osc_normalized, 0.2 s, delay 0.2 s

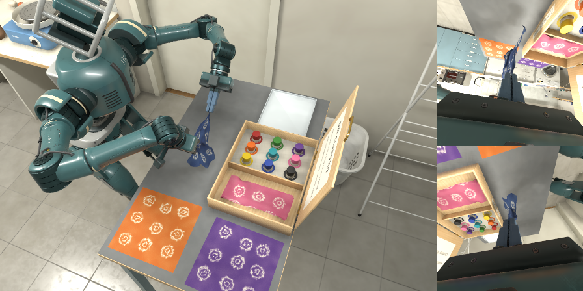R 469 -148 246, -1 43 -90, -100 -2 0, 2. L 466 37 244, 3 -79 -62, 100 3 2, 2. Base. Camera 845 -687 1091, -27 55 -79, 92 39 -5

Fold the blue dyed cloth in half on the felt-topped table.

[-0.087, 0.032, -0.159, 0.001, -0.022, 0.000, 1.00, -0.086, 0.022, -0.158, -0.001, -0.062, 0.000, 0.90, 0.000, 0.000, 0.000]
